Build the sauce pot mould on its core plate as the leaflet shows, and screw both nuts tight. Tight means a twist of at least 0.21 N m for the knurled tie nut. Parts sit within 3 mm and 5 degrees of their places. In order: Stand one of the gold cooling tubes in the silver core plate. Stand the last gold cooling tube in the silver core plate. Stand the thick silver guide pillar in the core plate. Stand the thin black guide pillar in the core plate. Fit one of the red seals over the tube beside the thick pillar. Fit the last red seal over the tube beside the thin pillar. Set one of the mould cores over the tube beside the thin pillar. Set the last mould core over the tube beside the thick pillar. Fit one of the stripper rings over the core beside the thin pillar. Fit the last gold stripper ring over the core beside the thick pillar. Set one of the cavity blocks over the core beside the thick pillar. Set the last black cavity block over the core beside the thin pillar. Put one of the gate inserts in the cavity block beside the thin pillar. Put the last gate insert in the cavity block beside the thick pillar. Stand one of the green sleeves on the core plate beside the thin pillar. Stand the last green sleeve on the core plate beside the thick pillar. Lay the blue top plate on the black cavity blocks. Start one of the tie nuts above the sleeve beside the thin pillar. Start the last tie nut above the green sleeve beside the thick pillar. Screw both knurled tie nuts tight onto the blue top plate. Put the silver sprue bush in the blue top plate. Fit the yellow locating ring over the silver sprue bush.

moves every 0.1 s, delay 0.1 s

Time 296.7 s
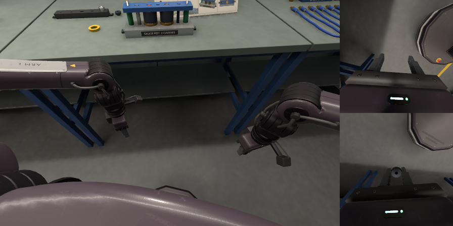C554 R570636300500600500405500470028e623544255 L449640326500600500536500407068e390540295

R500492499e499490502 L500491499e503490503
R500495499 L500495499e501495501
hold
L500498499
R500498499
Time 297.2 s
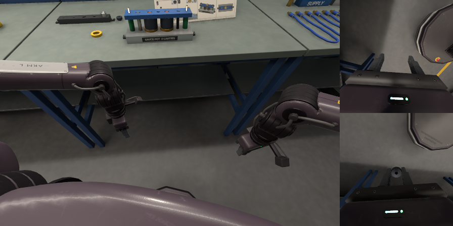C554 R570638300500600500405500470028e623545255 L449641326500600500536500407068e390541295

hold
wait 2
R500497499e500497501 L500497500e501498501
R500494499e500494501 L500494499e501494501
R500490499e500491501 L500490499e501491502
R500487499e500488501 L500487499e501488502
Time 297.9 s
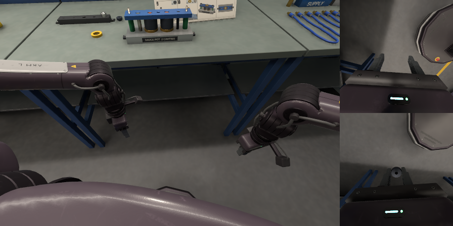C554 R570637300500600500405500470028e623544255 L449641326500600500536500407068e390540295

R500485499e499485501 L500485499e502484502
R500482500e499483501 L500482500e501483501
R500478500e500482501 L500479500e500482500
R499476499e500480500 L500476499e500480500
R499479499e500481501 L500479499e501482501
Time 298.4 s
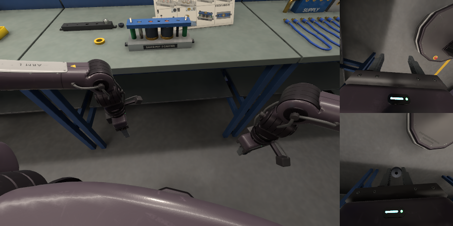C554 R570637300500600500405500470028e623544255 L449640326500600500536500407068e390540295

R500481499e500482501 L499481499e501482501
R500481500e500482501 L499481499e501481501
R500481500e500482501 L500481499e501481502
R500479499e500480501 L500479499e502480502
R500479499e500479501 L500478499e502479502
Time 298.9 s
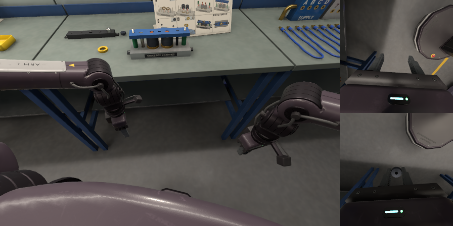C554 R570636300500600500405500470028e623544255 L449640326500600500536500407068e389540295

R500477499e500478501 L500477499e501479501
R500479499e499479501 L500479499e502479502
R500481499e499481501 L500481499e502481502
R500481499e500483501 L500482499e501483502
R500479499e500481501 L500480499e501481502
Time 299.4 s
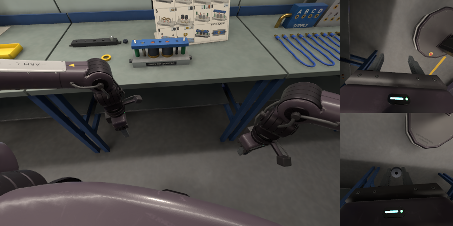C554 R570636300500600500405500470028e623544255 L449639326500600500536500407068e389540295

R500478499e499478501 L500477500e502478502
R500481499e499480502 L500480500e502480502
R500482499e499482502 L500482499e502482502
R500480500e500482501 L500481499e501481502
R500478500e500480501 L500478499e501479501
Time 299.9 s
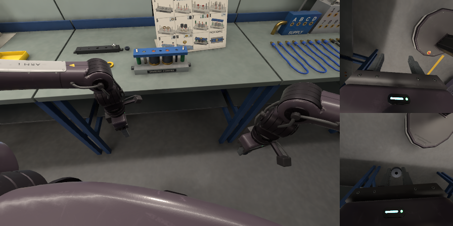C554 R570636300500600500405500470028e623544255 L449639326500600500536500407068e389540295

R500479499e499479501 L500478499e501480501
R499482498e499482501 L500482499e501483502
R500481499e500483501 L500482499e501483502
R500480499e500481501 L500481499e502480502
R500480499e499481501 L500481499e502480502
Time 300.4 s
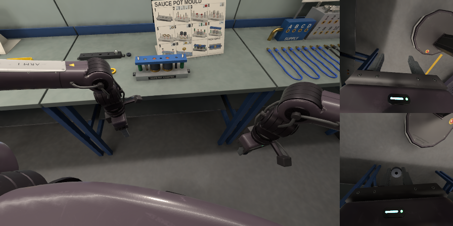C554 R570636300500600500405500470028e623543255 L449639326500600500536500407068e389539295

R500483499e499483502 L500482499e501483502
R500481499e499481502 L500480499e501481502
R500478499e499479501 L500478499e501479501
R500482499e499482501 L500482499e502482502
R500484499e499485502 L500484499e502484502
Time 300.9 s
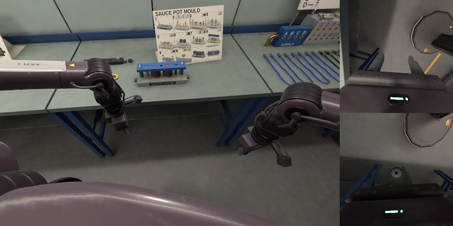C554 R570636300500600500405500470028e623544255 L449639326500600500536500407068e389540294

R500484499e499485502 L500485499e501484502
R500481499e500483501 L500482499e501483502
R500479499e500480501 L499479499e501480502
R500478499e499478502 L499478499e501478501
R500479499e499480502 L500479498e502479502
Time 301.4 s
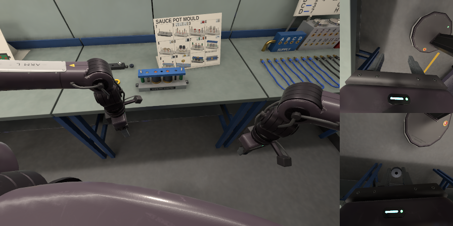C554 R570636300500600500405500470028e623544254 L449639326500600500536500407068e389541295

R499479499e499480502 L500479499e502479502
R500481499e499480502 L500480499e502480502
R500481499e499481501 L500481499e502482502
R500482499e500484501 L500482499e502484502
R500482499e500483501 L500482499e502483502
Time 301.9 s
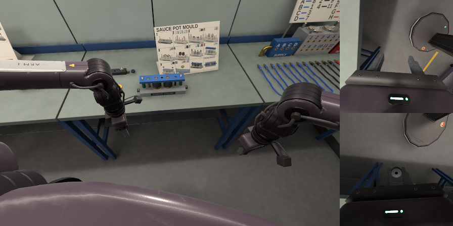C554 R570636300500600500405500470028e623544255 L449639326500600500536500407068e389540294

R500482499e499483502 L500483499e502483502
R500483499e499484502 L500483499e502484502
R500483499e500484501 L500483498e501483502
R500484499e499483502 L500484499e502482503
R500487499e499483503 L500487499e503482504
